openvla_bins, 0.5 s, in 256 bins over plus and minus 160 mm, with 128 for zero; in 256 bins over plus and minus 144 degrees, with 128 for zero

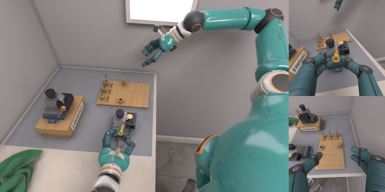R 7 -171 690, -73 43 53, 6 -73 68, 72, tips 0 -45 146, 12 44 147, -12 44 146. L -83 134 547, 4 -44 89, 92 36 14, 12, tips 0 15 145, 12 -15 147, -12 -13 146. Base. Camera 587, 4 -68 -73

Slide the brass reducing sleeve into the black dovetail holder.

128 128 128 128 128 128 147 128 128 128 128 128 128 128 128 128 153 147 146 135 137 116 1 128 128 128 128 128 128 128 128 128 128 128 128
